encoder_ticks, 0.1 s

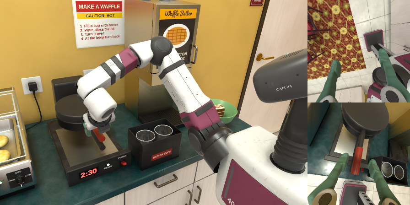R joints -14 138 105 -82 82 -75, 304 -488 225, -13 -62 -77, -99 1 16, 54. L joints 16 147 100 -32 97 -170, 271 287 376, 0 0 -100, 0 -100 0, 100. Torso joints 715. Camera 509 170 689, -48 -74 -47, -85 52 6
1889,3620,3242,1110,2986,1194,54,2231,3717,3184,1690,3151,116,100,715

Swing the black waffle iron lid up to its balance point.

1840,3626,3266,1059,2948,1250,38,2232,3715,3185,1688,3152,117,100,715
